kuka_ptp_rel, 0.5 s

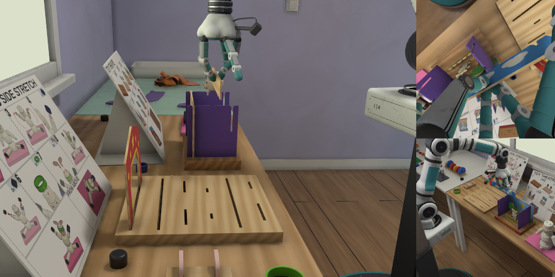R joints 17 17 100 1 62 -9, 563 -146 246, 2 1 -100, 99 -14 1, 2, tips 0 -4 145, 112 -36 129, 6 10 146, -6 10 145, -112 -36 129. Torso joints 595. Base. Camera 812 851 399, -21 -93 -30, -98 22 2

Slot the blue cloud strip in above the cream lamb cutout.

PTP_REL {A1 8.98, A2 5.41, A3 -4.78, A4 0.45, A5 0.11, A6 -9.23}
GRIP(1.0)
